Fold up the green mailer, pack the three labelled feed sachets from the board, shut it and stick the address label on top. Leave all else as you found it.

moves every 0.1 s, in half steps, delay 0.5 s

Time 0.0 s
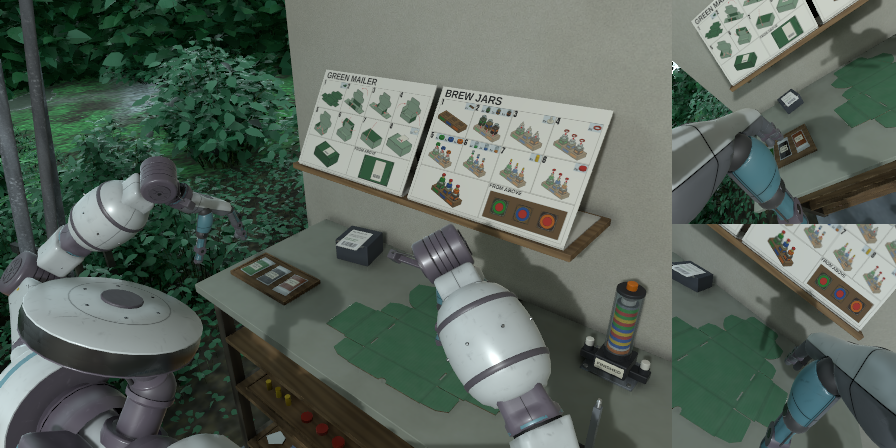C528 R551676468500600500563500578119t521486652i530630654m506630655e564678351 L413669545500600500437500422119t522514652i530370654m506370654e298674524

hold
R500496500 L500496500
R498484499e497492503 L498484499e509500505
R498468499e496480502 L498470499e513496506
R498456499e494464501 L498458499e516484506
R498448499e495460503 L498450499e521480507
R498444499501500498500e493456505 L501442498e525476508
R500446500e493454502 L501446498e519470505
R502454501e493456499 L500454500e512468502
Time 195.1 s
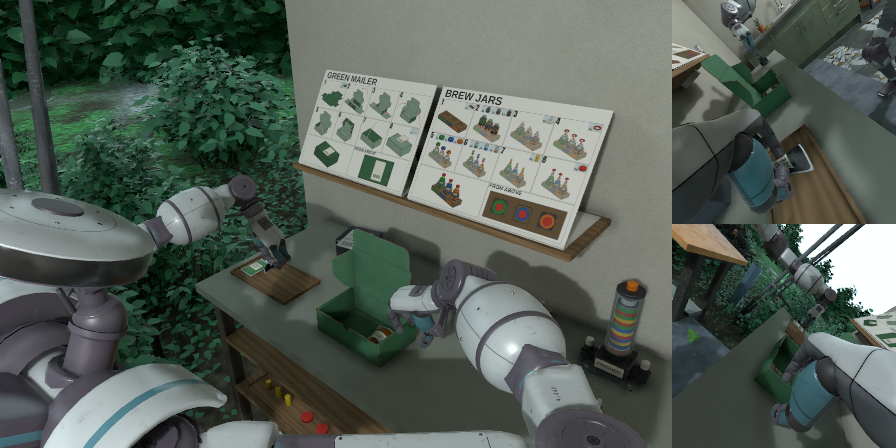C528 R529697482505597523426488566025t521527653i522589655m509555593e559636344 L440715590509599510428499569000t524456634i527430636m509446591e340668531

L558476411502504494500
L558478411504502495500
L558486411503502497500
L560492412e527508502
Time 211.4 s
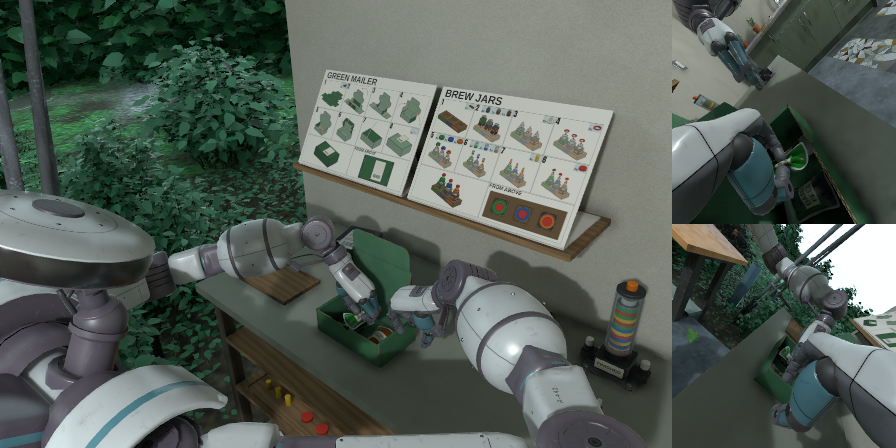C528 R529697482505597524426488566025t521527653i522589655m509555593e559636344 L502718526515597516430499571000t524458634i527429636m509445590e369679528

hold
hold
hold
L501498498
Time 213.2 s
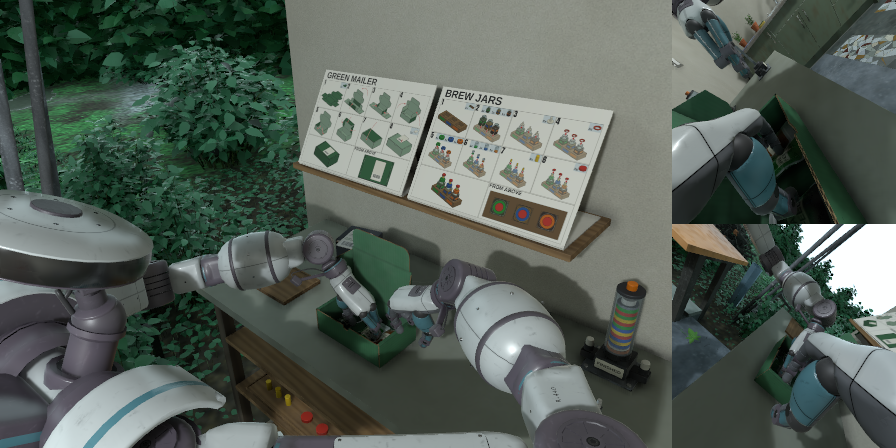C528 R528697482505597524426488566025t521527653i522589655m509555593e559636344 L502727526516597516430500571042t520486650i521401651m509446592e368684527

L501506498t502498501i501499499
Lt502500502i501500500
L500504500t501502502i501501501
Lt501501501i502502501
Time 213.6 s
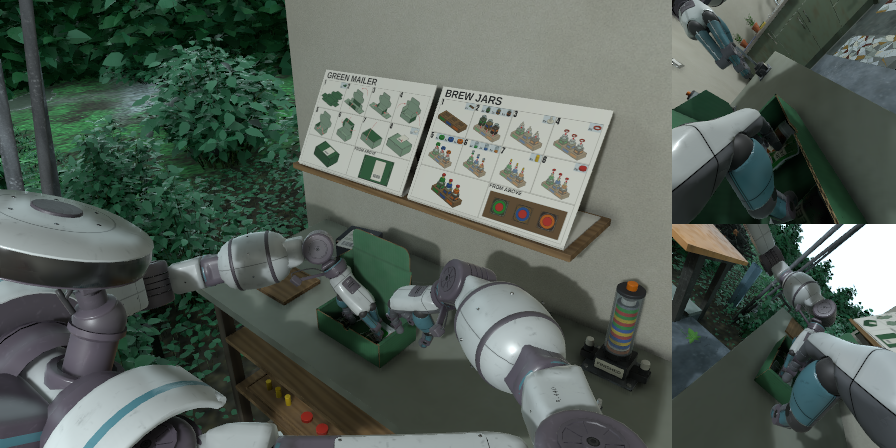C528 R528697482505597524426488566025t521527653i522589655m509555593e559636344 L502727526517597516430501571048t517487649i520392652m509446593e368684527

L500502500t500501500i502503500
Lt500501500i502504500
L500500500i501504500
L500496500i501504500
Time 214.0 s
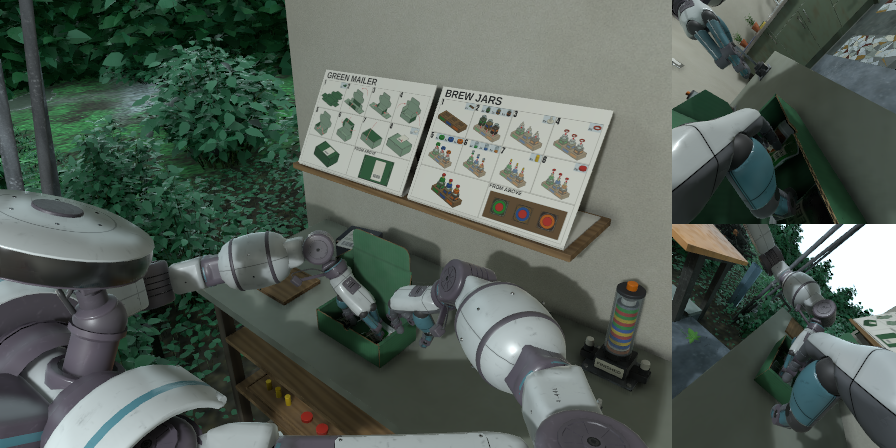C528 R529697482505597524426488566025t521527653i522589655m509555593e559636343 L502727526516597516430500571045t519484649i520392651m509446593e368684527

L500494500i500504500
L500490500i500503500
L498486499
L498480499i499500500
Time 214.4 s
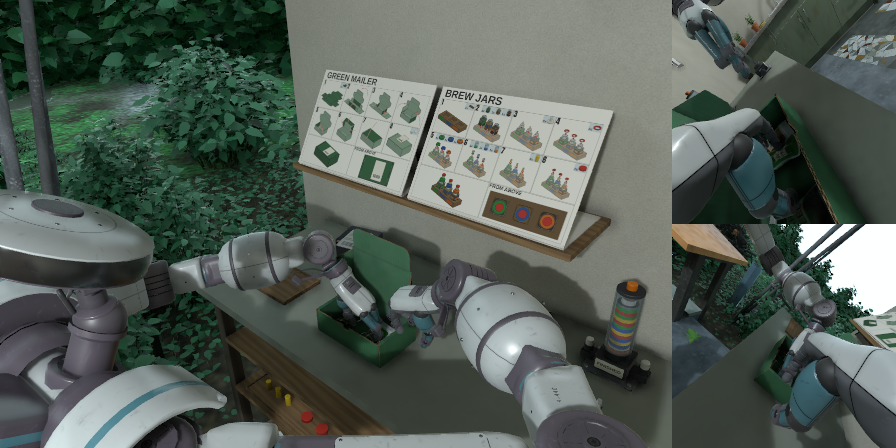C528 R529697482505597524426488566025t521527653i522589655m509555593e559636343 L502727526516597516430500571045t519485650i522394652m509446593e368684527

L498476499
L496458502
L492432504i500499500
L476416506e483458517
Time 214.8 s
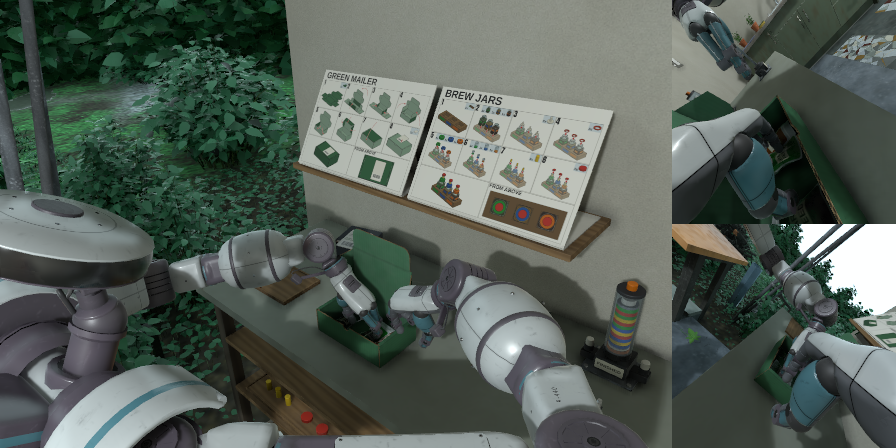C528 R529697482505597523426488566025t521527653i522589655m509555593e559636344 L502725526516597516430500571043t519486650i522399652m509446593e368683527

L456420506
L438430506
L431436505
L444450505
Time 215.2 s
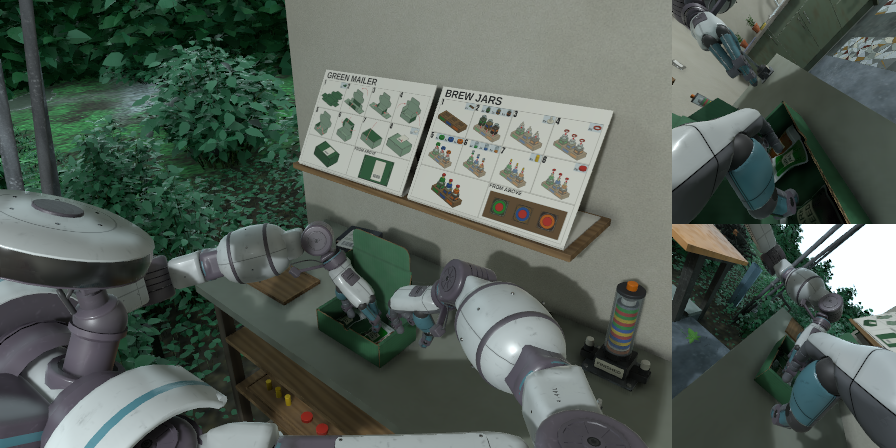C528 R529697482505597523426488566025t521527653i522589655m509555593e559636343 L502719526516597516430500571044t519486650i521398652m509446593e368681528

L472474503
hold
hold
hold
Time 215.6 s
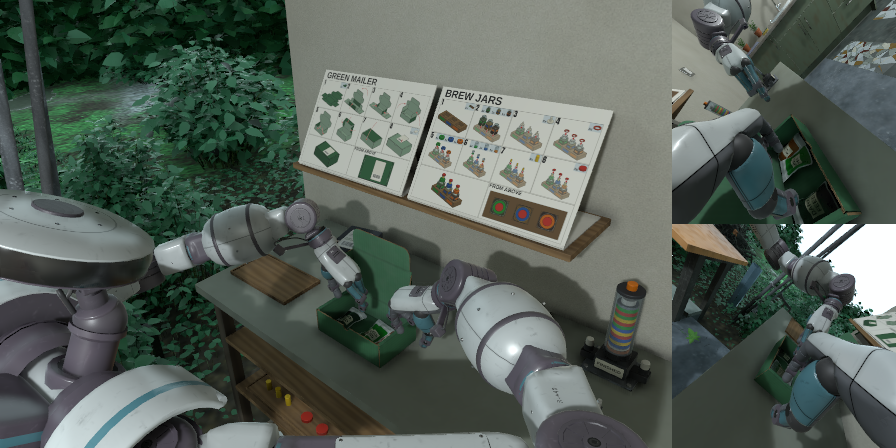C528 R529697482505597524426487566025t521527653i522589655m509555593e559636343 L490701527516597517430499571044t519486650i521398652m509446593e358672531

hold
hold
Lt501504501i500496501
Lt503510503i500487503
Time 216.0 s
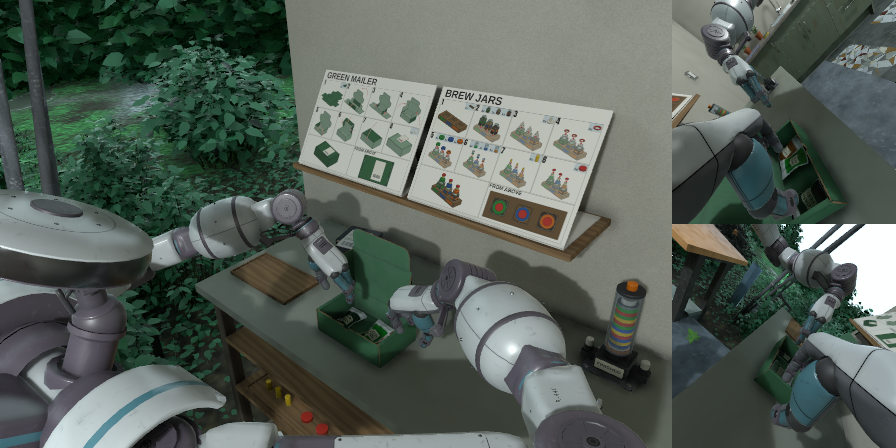C528 R529697482505597524426488566025t521527653i522589655m509555593e559636343 L487698527516597516430500571044t519486650i521398652m509446593e355671532

Lt502519503i500481502
Lt503521501i501483501
Lt500517499i501487499
hold
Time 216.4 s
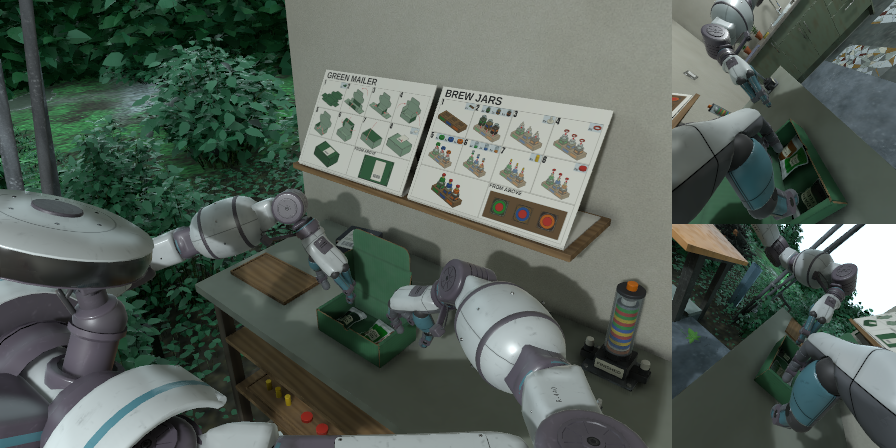C528 R528697482505597524426488566025t521527653i522589655m509555593e559636344 L487698527516597516430500571044t519486650i521398652m509446593e356671532

Li500497499
hold
hold
hold
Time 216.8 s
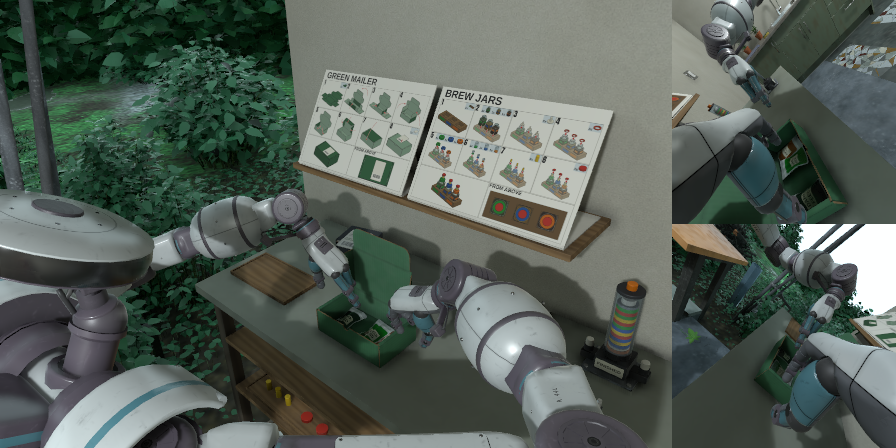C528 R529697482505597524426488566025t521527653i522589655m509555593e559636344 L487698527516597516430499571078t522508653i521375654m509446593e356671532

R498480524503494497500i500498500 L472470518497508495500t500495501i500501500
R496460551502488494500t500503500i501494500 L447442539492518491500t500491501i500505501
R494448567502484491500t500504500 L445432561493522489500t500489501i500507501e466474506
R491450568502484491500 L464444572495522491500t500489500i500506500
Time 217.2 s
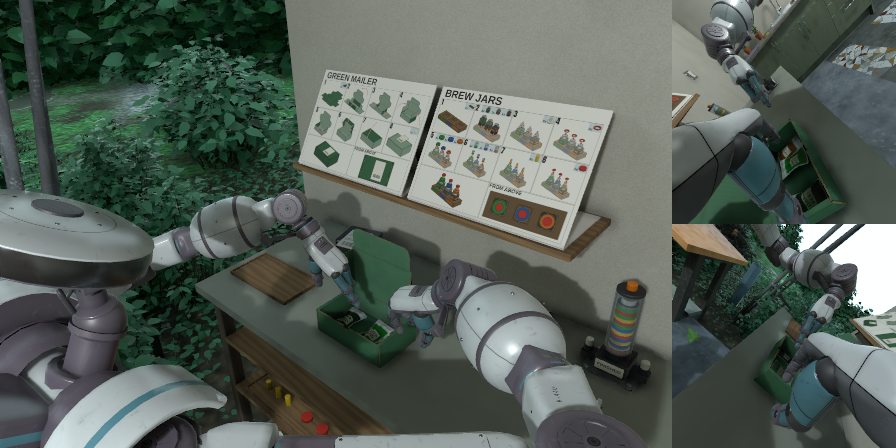C528 R529697482505597524426488566025t521527653i522589655m509555593e559636344 L487698527516597516430499571085t521514652i522371653m509446593e356671532

R496450564502484491500t500500501e496476574 L492454585499522494500t499490500i499505499
R498454558501486493500t500503500i500495499m500500499e494474567 L514466587501520496500t499490500i499506498
R499470538501492496500t500501500i499500500m499500500 L516480560503514497500t500489500i500507499
R500488516t500502500i500500499 L506492524t500489500i500509500
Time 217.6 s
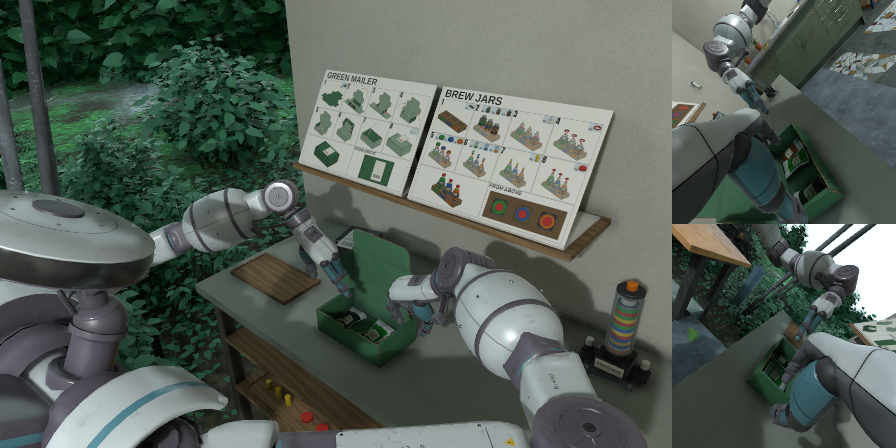C528 R528692489506597525422489562022t521528653i523586655m509555593e559635348 L480690532521597512436504576074t522507653i522378655m509446593e351670532

Rt500501500i500503500 L499500502502500501500t500489500i500510500
L500496497t500490500i500511500
Lt500491500i500510500
Lt500491500i500510500
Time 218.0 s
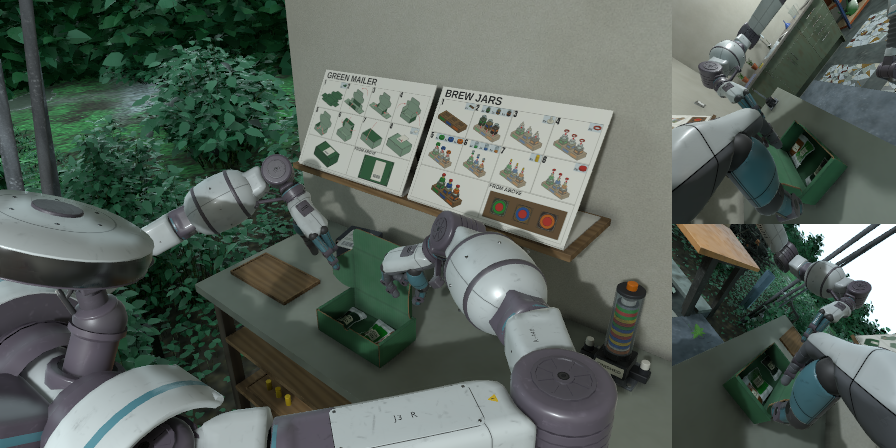C528 R527682502508596527415492553017t521531653i523581655m509555592e558631363 L479681548528596508448508585057t521494653i521387655m509446593e355665533

Lt500492500i501511500
R500502500 L502502501t500491500i501511500
Lt501498499i501504499m500500499
Lt502486497i502515497m500500497
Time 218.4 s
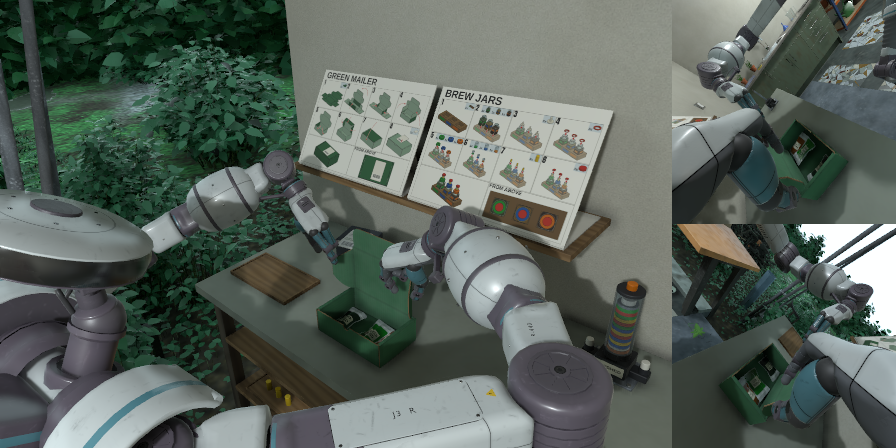C528 R527681502508596527415493553017t522532653i523584655m508555592e558630365 L479681549528596508449508585035t521479653i521402655m509446593e357664534

Lt500501500i500502500m499500500
Lt500502501i500498501m500500501
R502502504t500502500i500499500 L503504503t500492499i501507499m500500499
R504514514501500498500t500503500i500498500 L515516504501500498500t500501501i500499501m500500501
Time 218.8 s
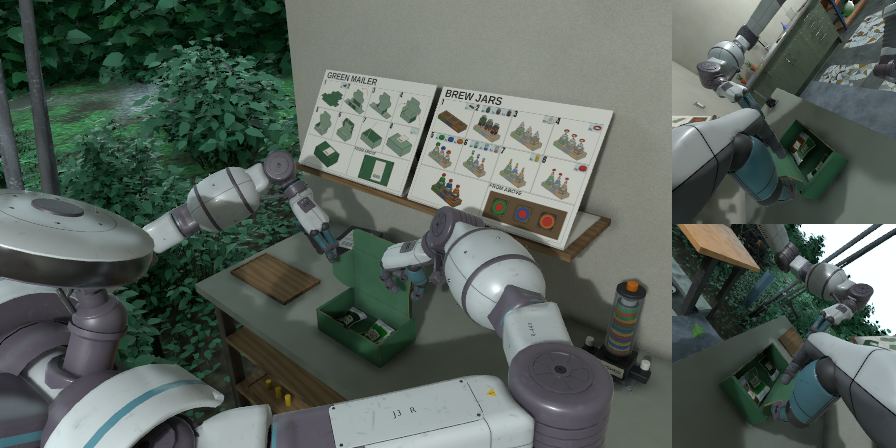C528 R527681502508596527415493553017t522532653i523584655m508555592e558630365 L480681550527596508449508585020t521470653i522413655m509446593e357664534

R506528524503500497500t501510498i501492498m500499498 L526528506503498497500t500499500i499500500m500500501
R509538530503502497500t500501500i499500500m500499500 L532536508503498497500t499504501i499496501
R509534530i499501501m500500501 L531532510503498497500
R504520517t499495501i499503501 L519520505
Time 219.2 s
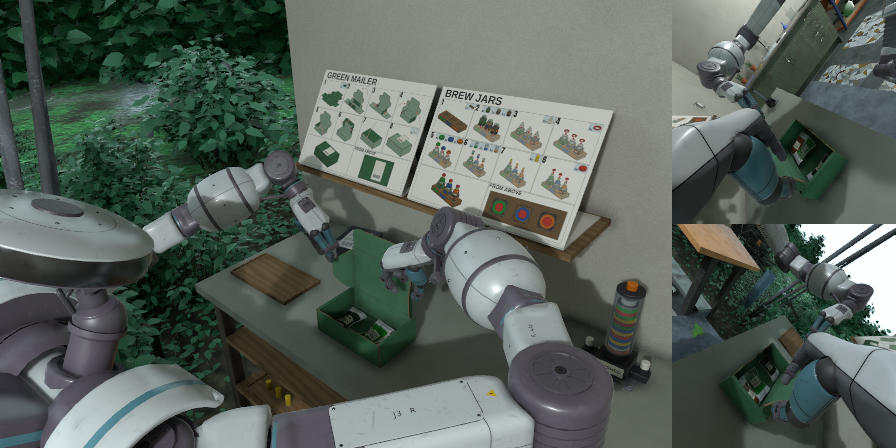C528 R527682502508596527415493553017t522532653i523584655m508555592e558630365 L480681550527596508449507585017t522468653i523417654m508446592e357664534

R502506504
Rt500499500 L498498499
R498498499
hold
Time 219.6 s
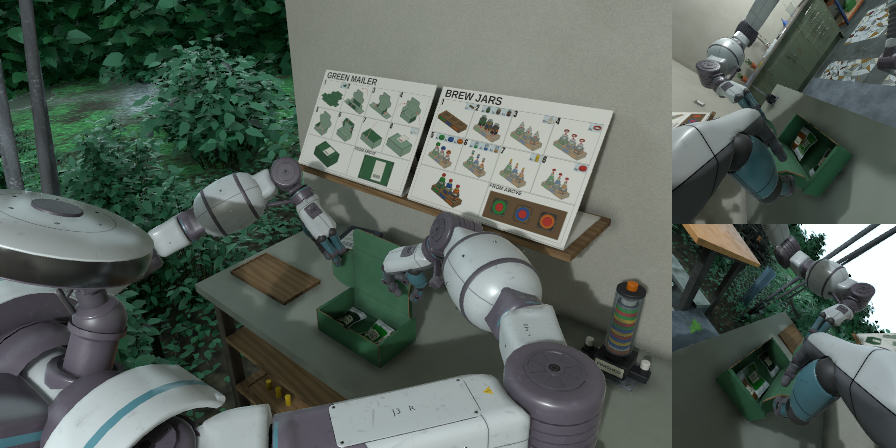C528 R529687507510595528416493553010t522537653i523580654m508554592e558633369 L485687551529595510448507585014t521466653i523418654m509446593e360666533

Lt500499500
Rt500504500i500497500 Lt500496500i500503500
Rt500505500i501496500 L500500500t500495500i500504500
Ri501496500 Lt500495500i501504500
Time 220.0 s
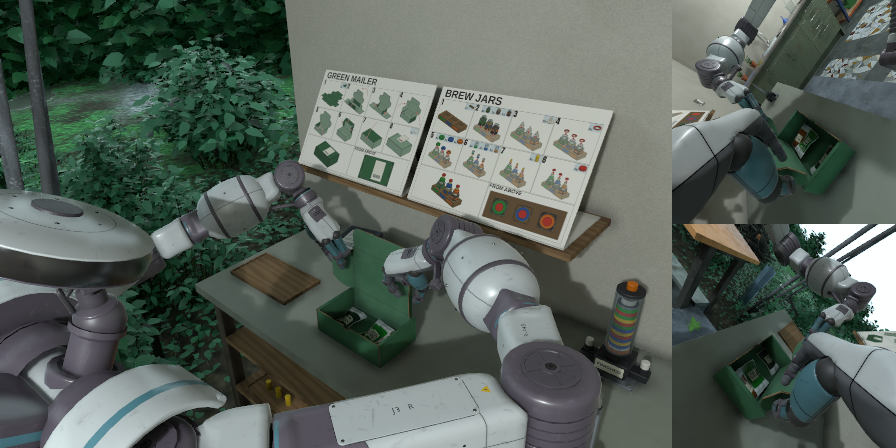C528 R529689508510595529416493553014t521534653i523582655m508554593e557634371 L487688551529595510448507585014t521466653i523418655m509446593e362667533

Rt500504500i501495500 Lt500496500i501505500
Rt500504500i500496500 Lt500496500
Rt500504500i500496500 Lt500496500i500504500
Rt500504500i500496500 Lt500496500i500504500
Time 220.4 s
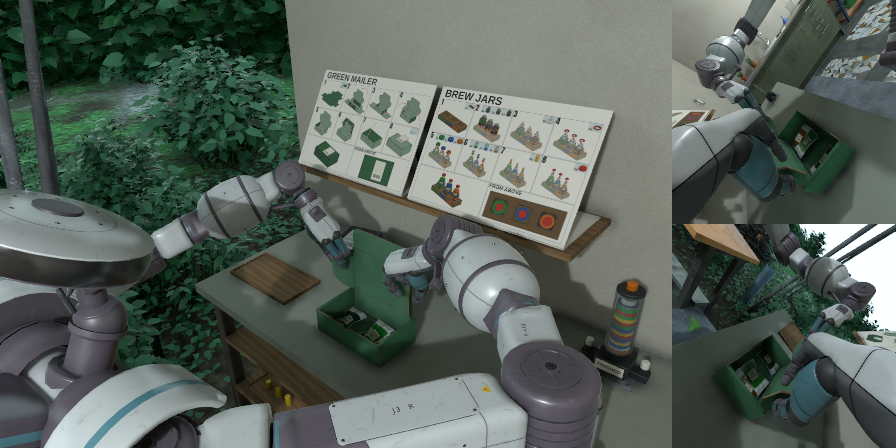C528 R529689509510595528416493553011t522536653i523581655m508554593e557634371 L487689552529595510448507585012t521464653i523419655m509446593e362667533

Rt499504500i500496500 Lt500496500i500504500
Rt499505500i500495500 Lt500496500i501505500
Rt500505500i501495500 Lt500495500i501505500
Rt500499500i501495500 Lt500495500i501505500
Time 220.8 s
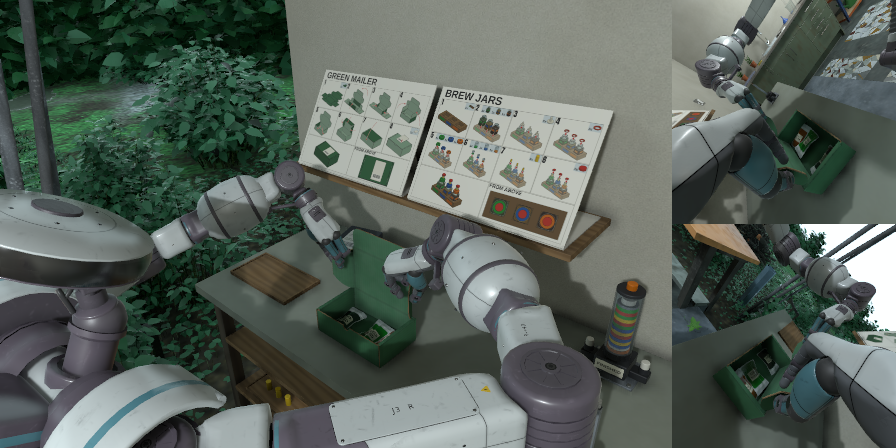C528 R529689509510595528416493553004t522541653i524575655m508554593e557634371 L487689552529595510448507585003t522459653i524425655m509446593e362667533

Rt500501499 Lt499500500i500505500
Rt500505498i500496498m500500499 Lt500496498i500503498m500500499
R500502500t501512497i501492497m500499496 L500502500t500491496i501508496m500500496
Rt501515496i502488495 Lt501485495i502511495
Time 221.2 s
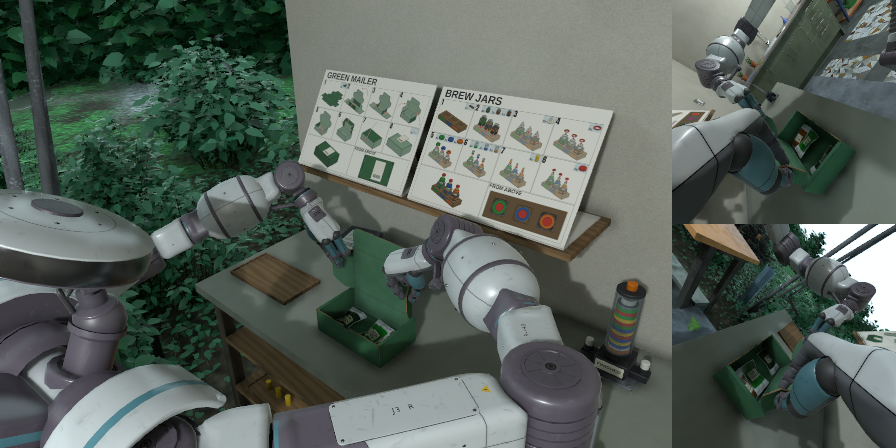C528 R529689509510595528416493553000t521545654i524570655m508555593e557634371 L487688552529595510448507585000t522455653i524430655m509446593e362667533

Rm501500496 Lm500500496
R500502503i502487495m501500496 L502500501m500500496
Rm500500496e500496500 Lt501489496i502512495m500500496
Rm500500496 Lm500500496
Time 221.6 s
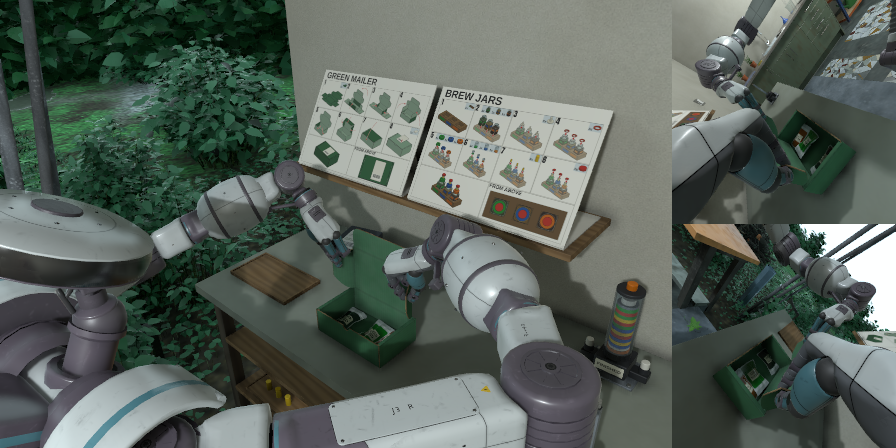C528 R529689509510595528416493553000t521547653i525567655m508555592e557634371 L487688552529595510448507585000t522453653i525433655m509446592e362667533

R500502500501500498500m500500496 L501502498t502489496m500500496
R493504502504510501500 L504502493500492497500e483500499
R481506505509524502500m500500496 L505506478498478493500m500500496e459510497
R468510504513528500500 L503510468499472486500
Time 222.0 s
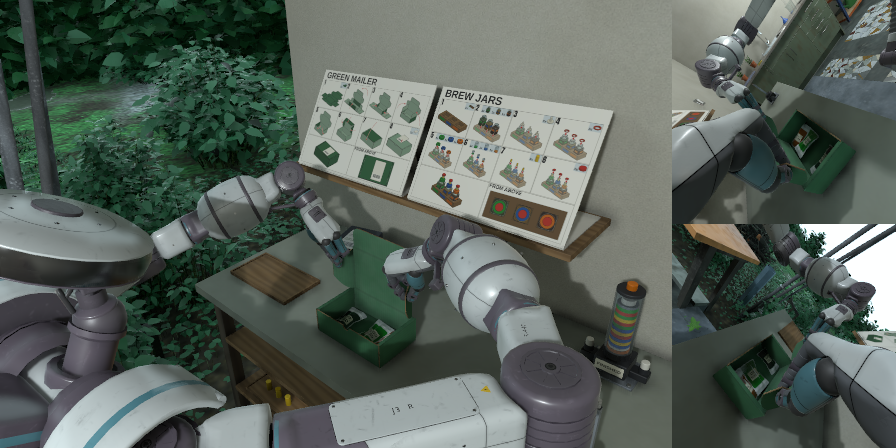C528 R529689509510595529416493553000t521549653i525566654m509554586e557634371 L487689552530595510448507585000t521451653i525433654m509445586e362668533

R461516504517522496500 L499516460504478483500
R461524497520514488500m500502499 L491524464512488479500m500499499
R466532485522506482500 L483532468516496477500
R469540475523502478500e502492466 L475538471520498475500
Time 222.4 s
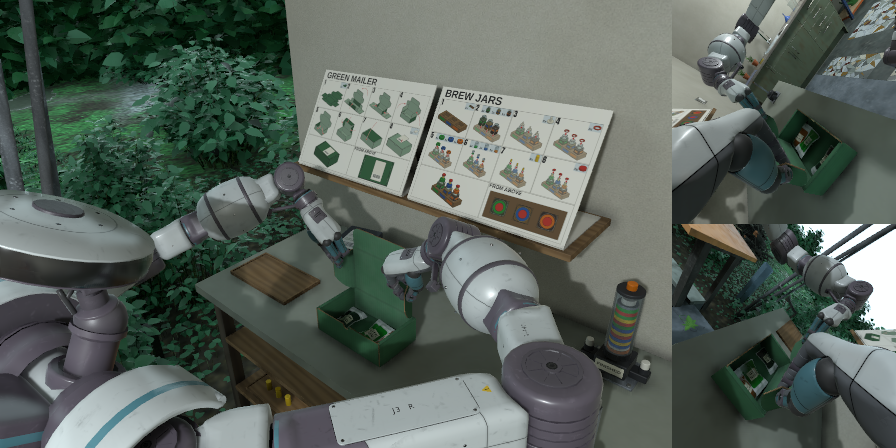C528 R528689509511595530418492557000t521549653i525566654m509554582e557633370 L487689551530595511444508583000t522451652i525433654m509445582e361668533

R470546473523498478500e504520464 L475544474522500474500
R475548474523498475500e505558460 L475548480523502475500
R479554475522498477500e502592460 L476554482522502477500
R485552477523500478500e498596459 L477550487522502477500
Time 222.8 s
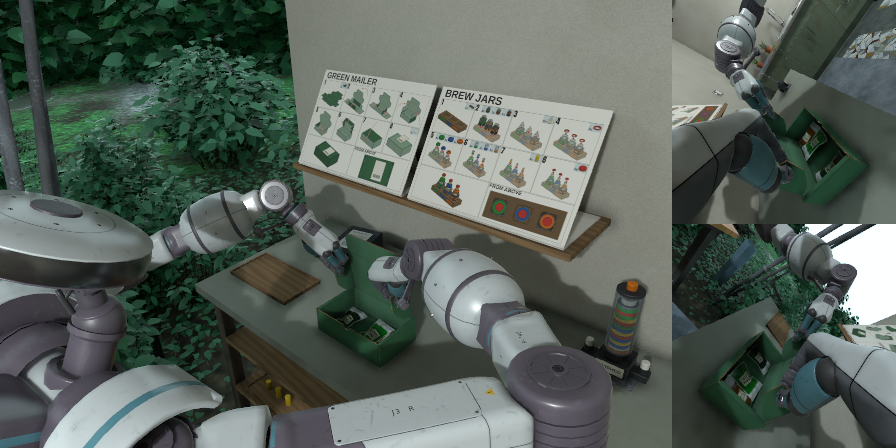C528 R521692509521590539427488567000t522549653i525567655m509555579e558630365 L487692544539589521435511575000t523451652i525433654m509445579e349673531

R489556478523500478500 L479554491522500477500
R494542485518500481500 L484542494518500481500
R498522493
R501506498503500497500
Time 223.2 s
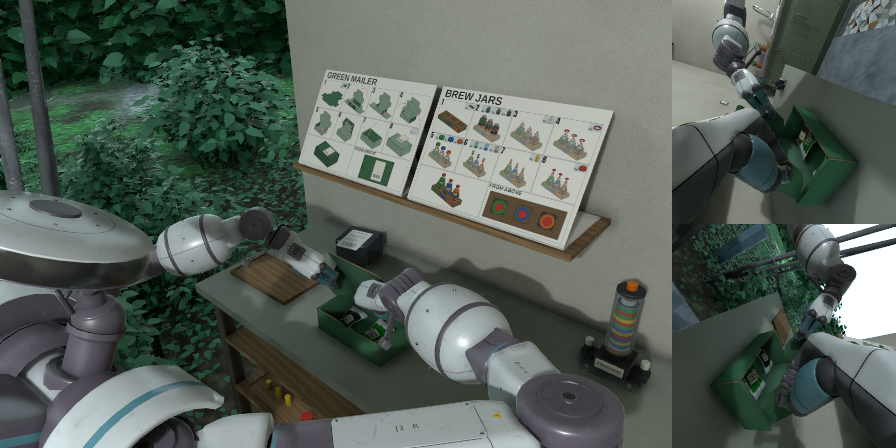C528 R516700504535577553425490565000t521549653i525567655m509556579e559635357 L482700539554577535436510577000t523451652i525433654m509444579e333680526

hold
hold
Lt501492498i502510497
Lt500497499i501504499
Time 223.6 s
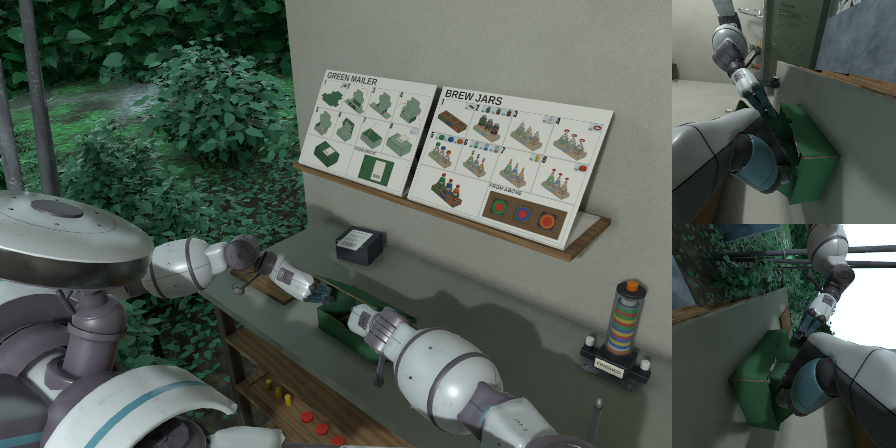C528 R514707501545564563423491563000t521550653i525567655m509556579e558653350 L478707537564563544438508578000t522451652i525433654m509444579e321685520

L500502500t500501500i500500499
Li500500499
Lt500501500i500499500
Lt500501500
Lt500503500i499498500
Lt500507500i499494500m500500502
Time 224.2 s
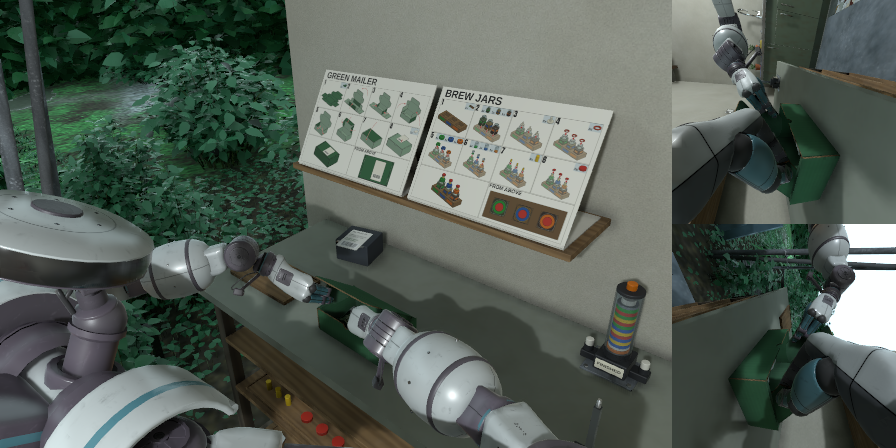C528 R514708501545563563423491563000t521550653i525567655m509556579e558654349 L478708537564563544438508578000t522451652i525432655m509444579e320686520

Lt500510500i499490500m500499505
Lt500509501m500500506
Lm500501509
hold
Li499499500m500500503
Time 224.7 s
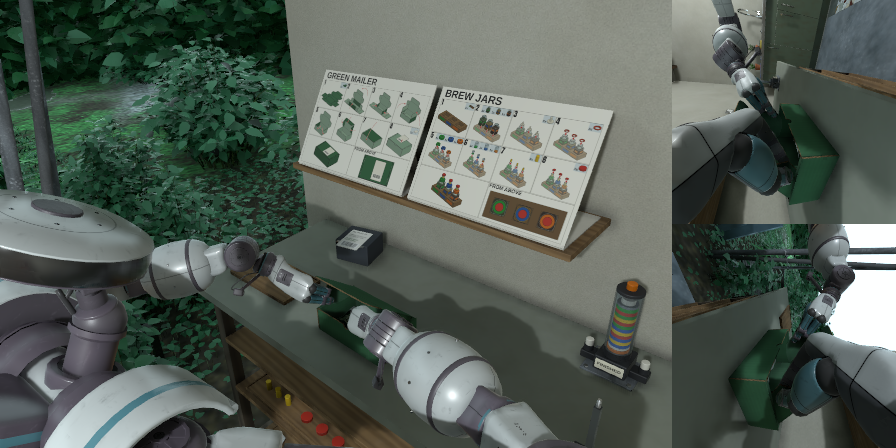C528 R515708501545563563423491563000t521550653i525567655m509556579e558654349 L478708537564563544438508578000t522454652i524429654m509444579e320686520

Lm500500503
L500498500
hold
L496496499m500500501
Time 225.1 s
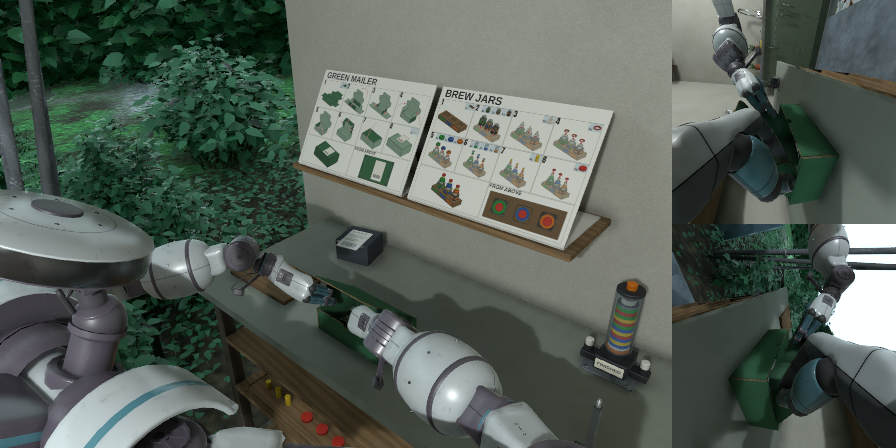C528 R515708501545563563423491563000t521550653i525567655m509556579e558654349 L478708537564563544438508578011t521464653i524420654m509445588e320686520

L475480487m500500501
L450462479
L431464505
L426478543e432458488
L443480557495500506500e460460498
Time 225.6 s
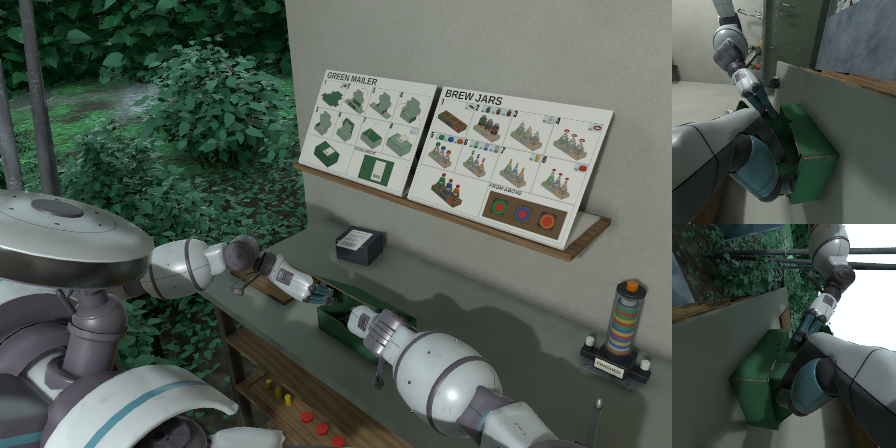C528 R515708501545563563423491563000t521550653i525567655m509556579e558654349 L478707537564563544438508578012t521464653i523419655m509445592e320686520

L468468549490498515500
L495452535487494525500
L512440523485492531500
L522436518482492534500
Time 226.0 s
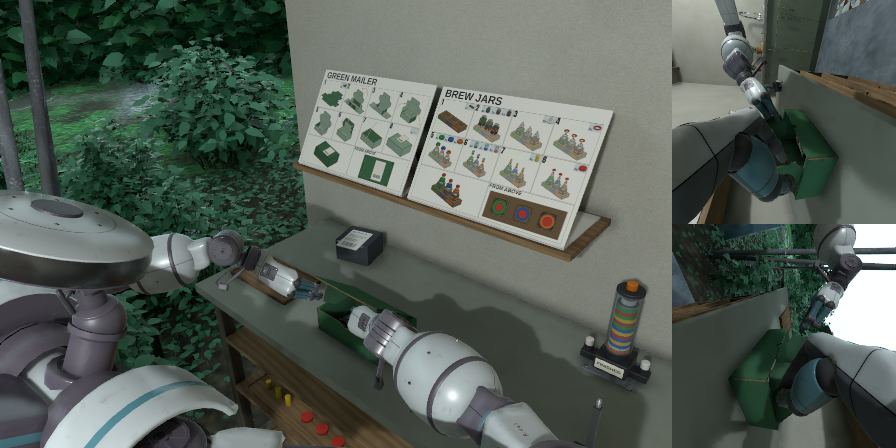C528 R515708501545563563423491563000t521550653i525567655m509556579e558654349 L468701537564563545438508578012t521464653i523419655m509445593e311681518

L524438515482494534500
L533446498486494527500
L544456474490496518500
L556470448495498512500e569484520
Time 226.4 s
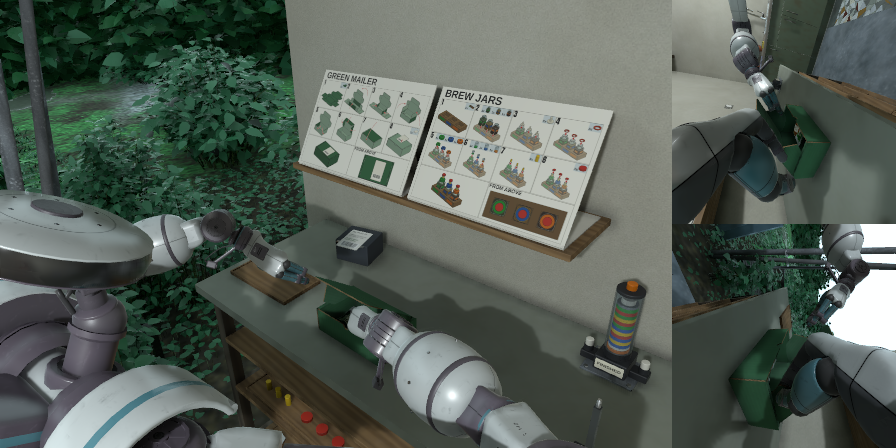C528 R515708501545563563423491563000t521550653i525567655m509556579e558654349 L461694546555573541435506576012t521464653i523419655m509445593e308673520

L565476431
L569488420
L569500417
L567506415
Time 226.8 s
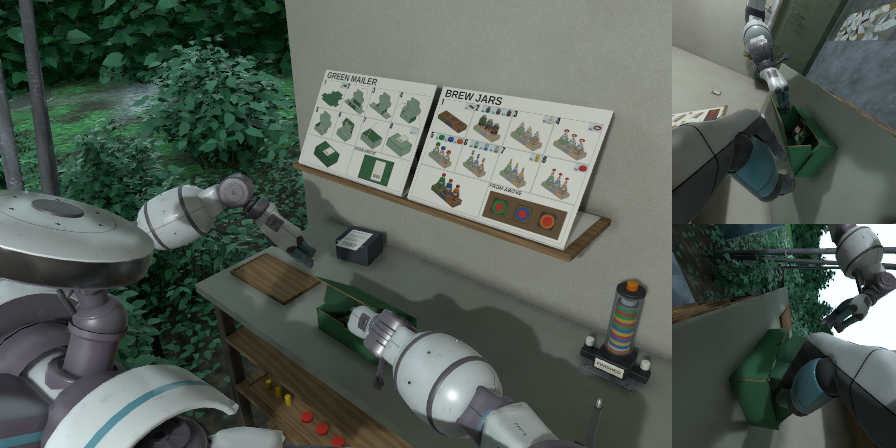C528 R515708501545563563423491563000t521550653i525567655m509556579e558654349 L466683546537587534431501573012t521464653i523419655m509445593e325668528

L563508417e560508503
L542516434
L517522454
L501520477
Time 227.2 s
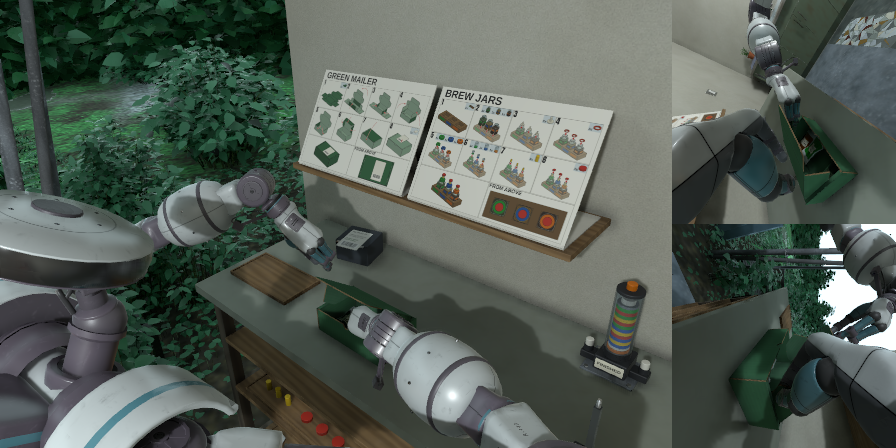C528 R515708501545563563423491563000t521550653i525567655m509556579e558654349 L479679532533589533431499572012t521464653i523419655m509445593e340666532

hold
hold
hold
Rt503511496
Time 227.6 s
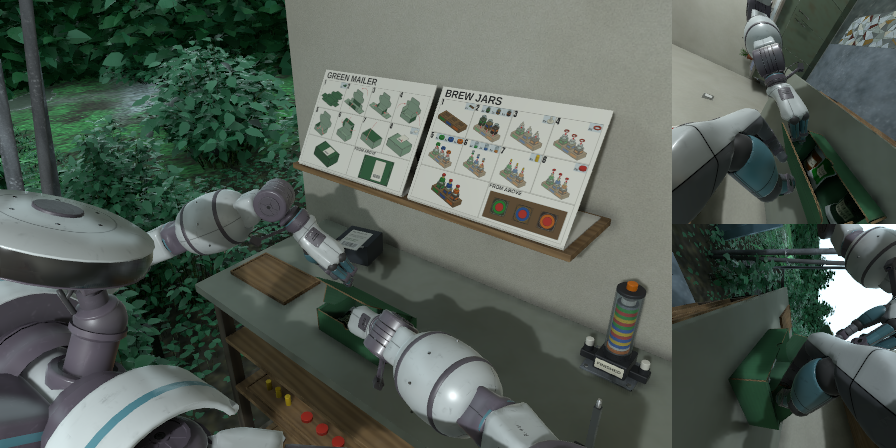C528 R515708501545563563423491563000t521550653i525567655m509556579e558654349 L490682516533588533431499572012t521464653i523419655m509445593e352669532

hold
Rt501506498i501493497
R500502500t499500500i500501500
hold
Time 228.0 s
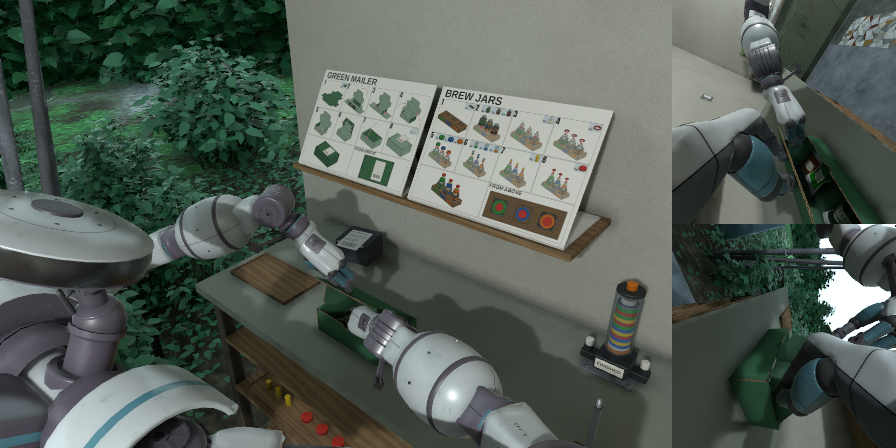C528 R515708501545563563423491563000t521550653i525567655m509556579e558654349 L490683515534588533431499572012t521464653i523419655m509445593e352670532

Rt500499500
R500500500i500500499
Rt501499500i500501500
Rt501495500i499505500m500500501
Rt501489500i499510500m500501504
Rt501488500i499510500m500498508
Rt500492500m500496507
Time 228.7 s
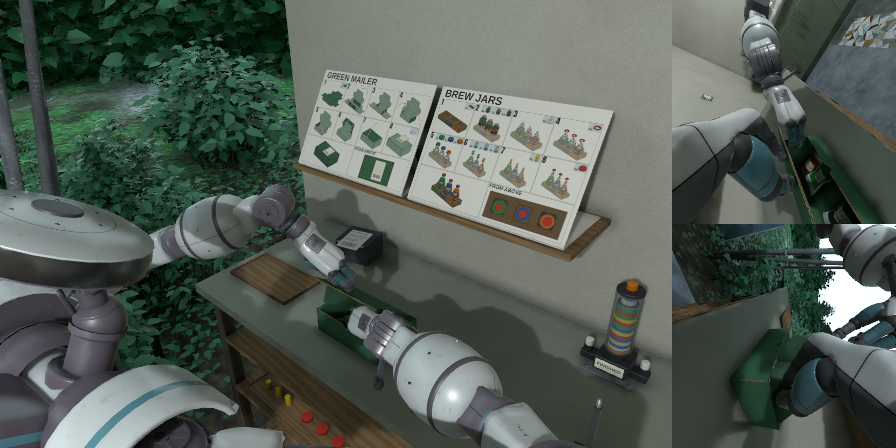C528 R515708501545563563423491563000t520548653i524569655m509556579e558654349 L490683515534588533431499572012t521464653i523419655m509445593e352670532

Rm500499507 Li500500501
Rm500500506
Rm500501504
Rm500500503
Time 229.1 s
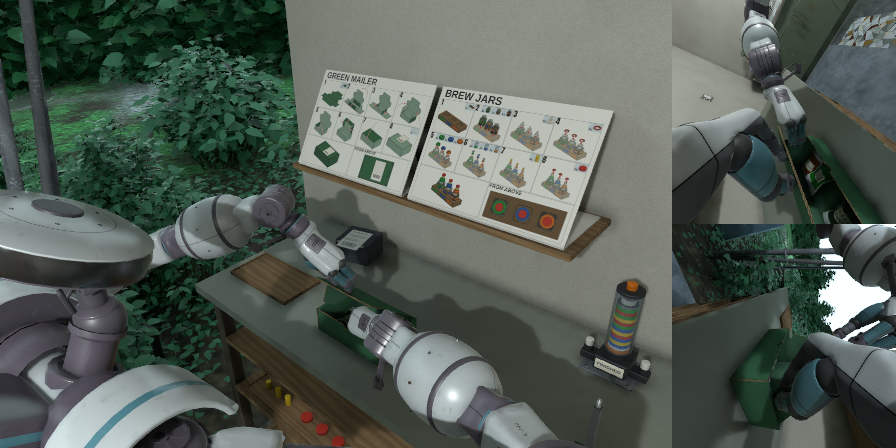C528 R515708501545563563423491563005t521541653i524576655m509556582e558654349 L490683515534588533431500572012t521464653i523419655m509445593e352670532

hold
R498498499
R490486487 Li500500499
R475466464
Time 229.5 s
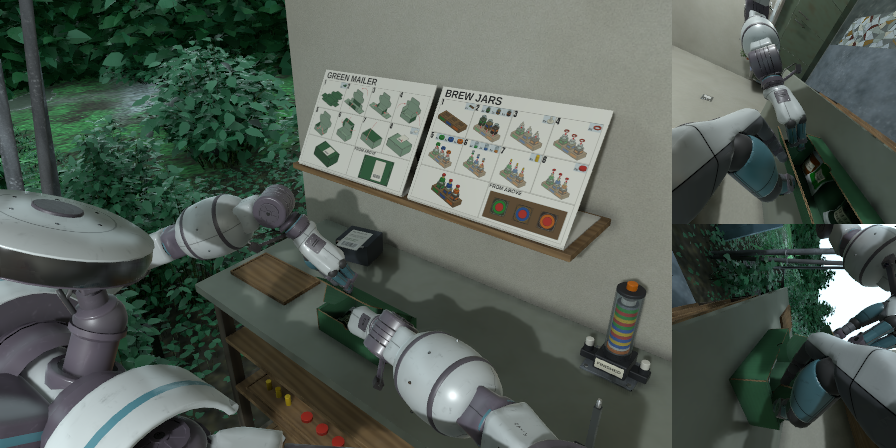C528 R515708501545563563423491563012t521535653i523581655m509554590e558654349 L490683515534588533431500572012t521464653i523419655m509445593e352670532

R486460442
R520472426
R552486434497500503500
R561486457492502506500
R558476493483504512500e504428495
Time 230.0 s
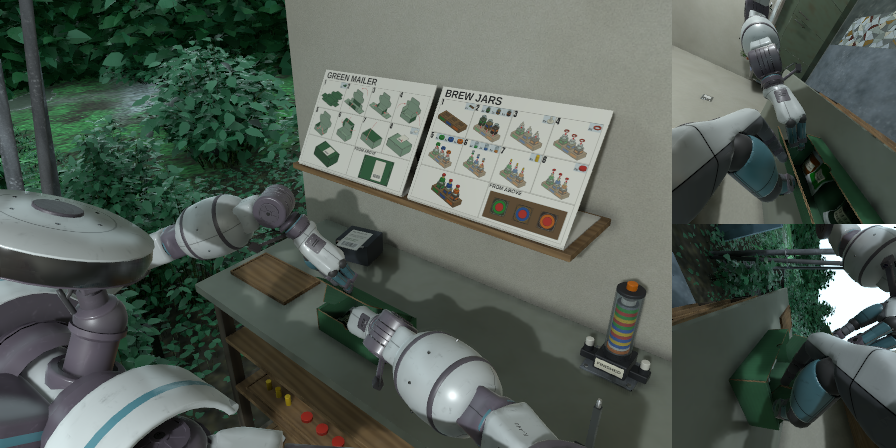C528 R514707500545563563423491563012t521535653i523581655m509554593e558654348 L490683515534588533431500572012t521464653i523419655m509445593e352670532

R551468526475506518500e508418540
R543464551472508521500e510422570 L493512496
R534470559471508520500 L480532483
R509484567471506520500 L474552476
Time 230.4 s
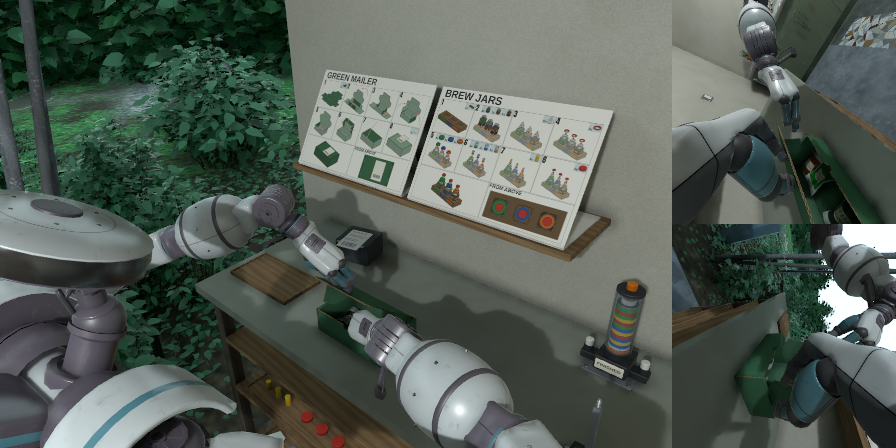C528 R518701485544564562423491564012t521535653i523581655m509554593e557646331 L490683515534588533431500572012t521464653i523419654m509445593e352670532

R478498580472506518500 L472558477i500500501
R456516588474504515500e492478636 L477564481
R449522590476504514500 L480566483
R449528587480504512500 L485566487
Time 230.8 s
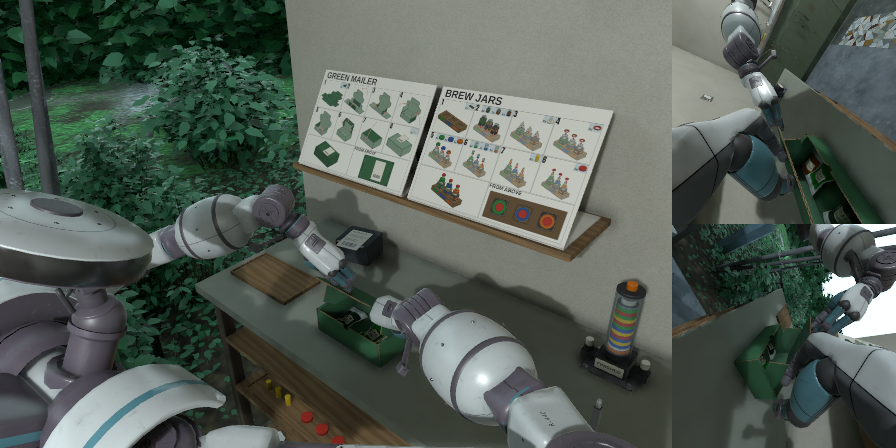C528 R527696489539577551427493567012t521535653i523581655m509554593e559634338 L490684515534588533431500572012t521464653i523419654m509445593e351670532

R448538582485502511500 L487568487500500500500
R449542580490500510500e474520603 L494552492
R449542577492500509500e471522598 L495528496i500500499
R457540561495500506500e476522573
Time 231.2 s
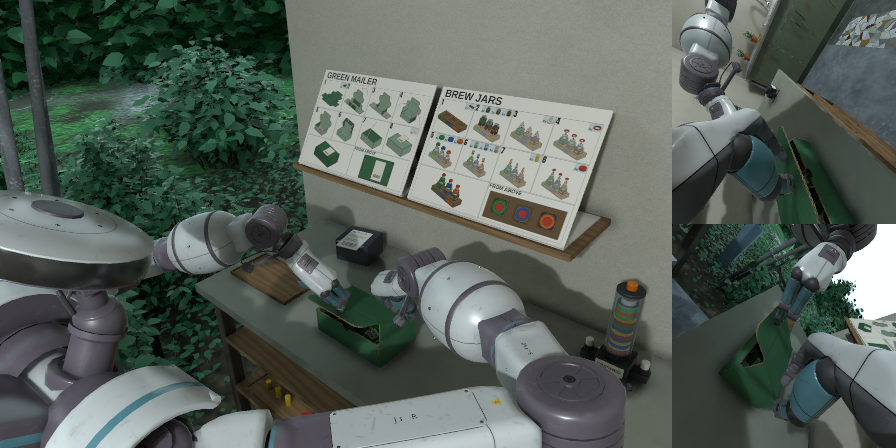C528 R524696504530589533430498571012t521535653i523581655m509554593e558628362 L484695510534588533431499572012t521464653i523420655m509445593e345675530

R479536529e487520538
R496526505e498510506 L500510497
R504516495 L498532496
L500550500
